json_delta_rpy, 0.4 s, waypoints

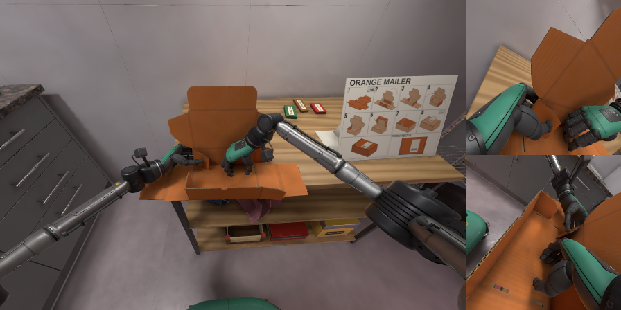R 527 -59 801, -1 -12 -99, 12 99 -12, 40, tips 15 19 124, 21 74 125, 4 74 125, -13 75 121, -27 77 109. L 583 73 835, 4 -97 -24, -100 -3 -4, 27, tips 15 -25 124, 21 -67 125, 4 -68 125, -13 -64 121, -28 -67 110. Base. Head -4 38. Camera 143 -6 1286, 70 -5 -72, -7 -100 1

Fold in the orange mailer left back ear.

{"right": {"position": {"x": -1.8, "y": -1.8, "z": -8.7}, "rotation": {"roll": -0.5, "pitch": 0.1, "yaw": 0.1}, "grip": 0.44, "thumb": {"thumb_x": 0.2, "thumb_y": 0.0, "thumb_z": 0.0}, "index": {"index_x": 0.2, "index_y": 4.9, "index_z": 1.8}, "middle": {"middle_x": 0.0, "middle_y": 0.1, "middle_z": 0.2}, "ring": {"ring_x": 0.0, "ring_y": -0.2, "ring_z": 0.0}, "little": {"little_x": -0.1, "little_y": 0.0, "little_z": 0.1}}, "left": {"position": {"x": 4.7, "y": -8.0, "z": -1.7}, "rotation": {"roll": 0.0, "pitch": -0.1, "yaw": -0.2}, "grip": 0.17, "thumb": {"thumb_x": 1.1, "thumb_y": -6.3, "thumb_z": -1.1}, "index": {"index_x": 0.0, "index_y": 7.1, "index_z": -1.2}, "middle": {"middle_x": 0.0, "middle_y": 2.5, "middle_z": 0.0}, "ring": {"ring_x": 0.0, "ring_y": 1.3, "ring_z": 0.0}, "little": {"little_x": 0.0, "little_y": 2.2, "little_z": 0.0}}, "base": {"forward": 0.1, "left": 0.1, "turn_left": 0.0}}
